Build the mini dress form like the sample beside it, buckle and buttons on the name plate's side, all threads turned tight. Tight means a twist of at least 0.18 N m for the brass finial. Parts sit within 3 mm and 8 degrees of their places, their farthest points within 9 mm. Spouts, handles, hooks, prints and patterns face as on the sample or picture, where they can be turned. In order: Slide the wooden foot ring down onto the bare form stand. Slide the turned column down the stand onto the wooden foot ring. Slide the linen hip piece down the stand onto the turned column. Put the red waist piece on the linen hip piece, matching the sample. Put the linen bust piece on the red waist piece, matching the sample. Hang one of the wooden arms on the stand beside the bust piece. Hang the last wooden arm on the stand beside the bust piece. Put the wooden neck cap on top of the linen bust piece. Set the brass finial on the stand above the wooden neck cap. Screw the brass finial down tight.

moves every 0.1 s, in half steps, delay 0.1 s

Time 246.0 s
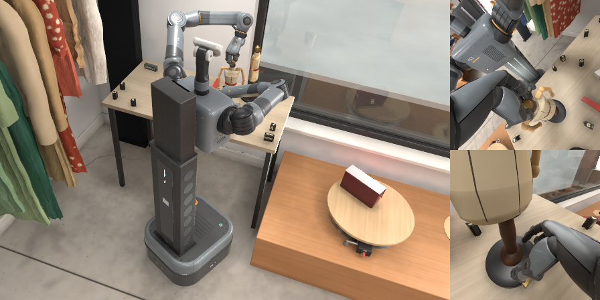C543 R538852711475584549593507536041t519506624i527584625m506544574r487541566e586761640 L533772719514598517558478578020t518473624i525438625m506436625r487458557e461724717

L505502507503606501500e515482488
L505502507502604499500e504466477
L504502505500588500500e496470478
L505502502501562502500
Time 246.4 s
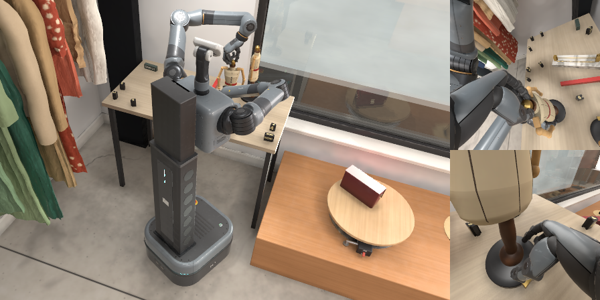C543 R538852711475584549593507536041t519506624i527584624m506544574r487541566e586761640 L533772720522598503597478514020t517473624i525438625m506436625r487458556e464720714

L505502502503542501500e495482487
L503502503502536499500
L503502503500534500500e490490491
L503502503500534500500
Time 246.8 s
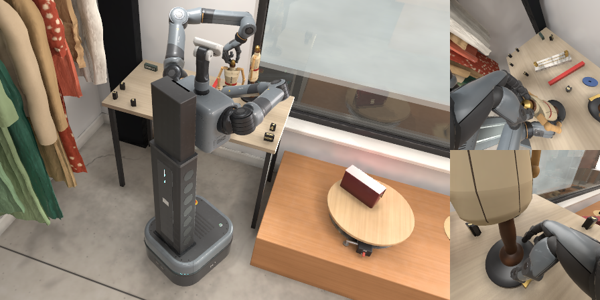C543 R538852711475584549593507536041t519506624i527584624m506544574r487541566e586761640 L533772720521598495595479477020t517473624i525438625m506436625r487458556e462716712

L505502502500542500500
L505502502500552500500
L503502503500546500500
L503502501500524500500
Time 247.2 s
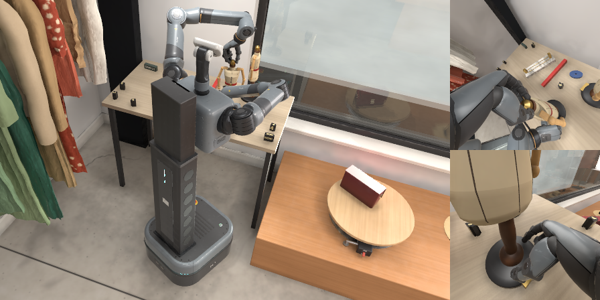C543 R538852711475584549593507536042t519506624i527584624m506544574r487541566e586761640 L534772720518598489583479448020t517473624i525438625m506436625r487458556e460716711

Lt498491497r500499500
hold
hold
L498502501t500495499i500503499m500503499
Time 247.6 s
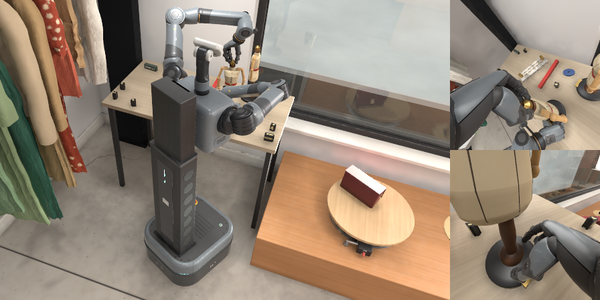C543 R538852711475584549593507536042t519506624i527584624m506544574r487541566e586761640 L534772720516598487577479440020t517473623i525439625m506436625r486457556e459717712

L496502500500498500500t501500500i500499500m500501500r500501500
L496502500500496500500t500501500m500499500
L496502500500490500500t500501500i500498500m500498500
L498502501500470500500t499501500i500498500m500497500
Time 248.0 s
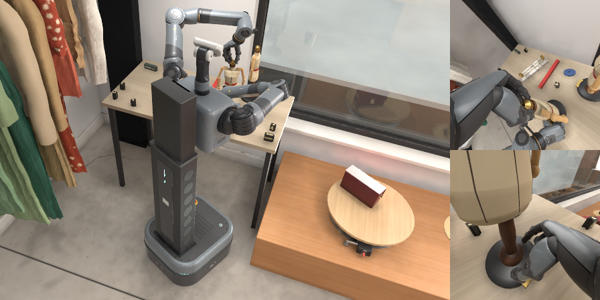C543 R538852711475583549593507536042t519506624i527584624m506544574r487541566e586761640 L533772720517598487578479441022t518475623i525437625m506436625r486458556e458717712

L498502501500448500500t500502500i500497500m500496500e516494496
L498502501500428500500t500505500i501491500m500494500r500501504
L500502500500418500500t500505500i501493500m500495500r500502506
L501502502500424500500t500502500r500501507
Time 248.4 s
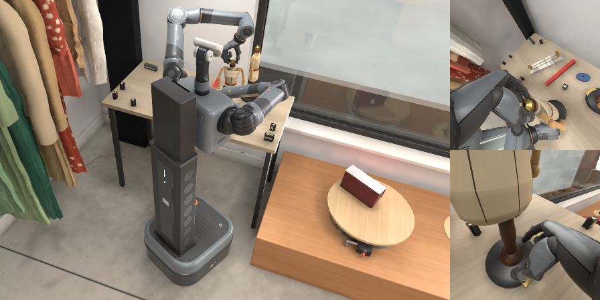C543 R538852711475583549593507536041t519506624i527584625m506544574r487541566e586761640 L533772720520598494594479472030t517479623i525432625m506431625r487458557e461716711

L501502502500440500500t500498500r500500506e508498499
L501502502500466500500r500500504
L501500502
hold
